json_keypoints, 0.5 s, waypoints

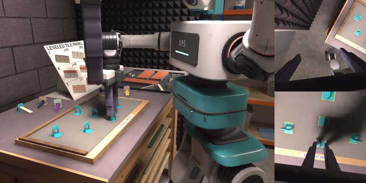R 383 -77 953, 0 0 -100, -57 -82 0, 24. L 458 268 1192, 0 0 -100, 0 -100 0, 128. Base. Camera 475 686 1277, -23 -92 -31, -97 24 -1
{"right": {"points": [383.0, -76.5, 1072.9, 395.5, -58.6, 952.9, 370.6, -94.5, 952.9]}, "left": {"points": [457.6, 267.6, 1312.5, 457.9, 193.5, 1192.5, 457.6, 341.5, 1192.4]}, "base": [0.0, 0.0, 0.000]}

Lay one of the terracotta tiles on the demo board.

{"right": {"points": [382.7, -78.4, 1082.9, 399.4, -54.2, 962.9, 365.8, -102.7, 962.9]}, "base": [-0.2, 0.0, 0.000]}
